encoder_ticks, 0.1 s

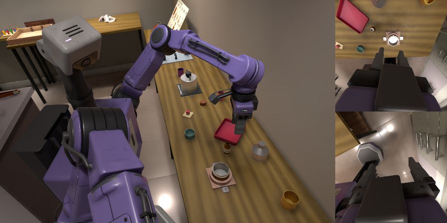R joints 160 -15 -62 108 53 -93 -38, 329 -492 290, 0 0 -100, 0 -100 0, 94. L joints 143 21 54 87 -10 -102 79, 494 90 276, 1 0 -100, 0 -100 0, 40. Torso joints 685. Base. Camera 337 -438 800, -11 76 -65, 99 6 -9
3871,1872,1346,3273,2650,995,1614,94,3674,2284,2662,3042,1936,893,2952,40,685,0,0,2048

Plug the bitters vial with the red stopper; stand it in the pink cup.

3871,1871,1346,3274,2650,996,1614,94,3714,2404,2614,3189,1869,939,2932,40,685,0,0,2048
